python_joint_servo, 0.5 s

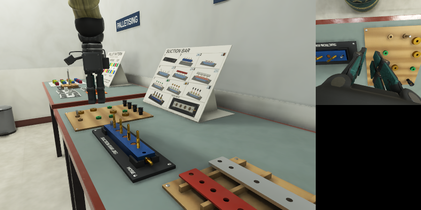R joints 135 9 35 111 -47 -44 84, 658 -1 882, 0 0 -100, 42 91 0, 22. Torso joints 552. Camera 422 -679 1019, 57 79 -24, 81 -59 -2
arm.servo_j([2.359, 0.165, 0.616, 1.936, -0.818, -0.762, 1.466])
arm.gripper.move(0.022)
torso.move(0.552)

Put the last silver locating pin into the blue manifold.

arm.servo_j([2.370, -0.052, 0.648, 1.867, -0.645, -0.700, 1.832])
